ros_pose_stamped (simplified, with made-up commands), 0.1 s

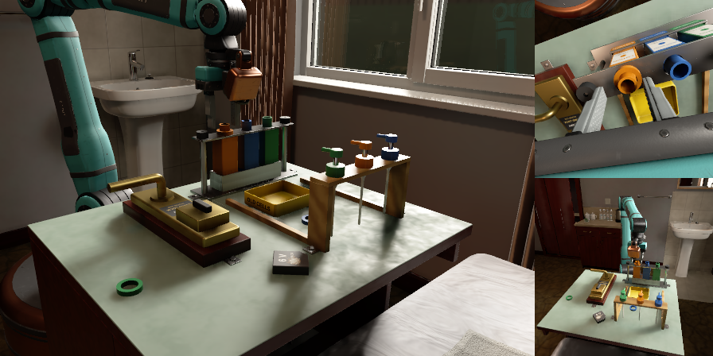R 453 120 165, 1 -1 -100, 12 99 -1, 50. Camera 1263 -513 386, -68 65 -33, 69 73 1
pose: {position: {x: 0.4526, y: 0.1203, z: 0.1653}, orientation: {x: 0.061, y: 0.998, z: -0.005, w: 0.005}}
gripper: {position: 0.0496}

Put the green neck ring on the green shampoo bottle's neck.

pose: {position: {x: 0.4787, y: 0.0803, z: 0.1763}, orientation: {x: 0.066, y: 0.996, z: -0.008, w: 0.051}}
gripper: {position: 0.0519}
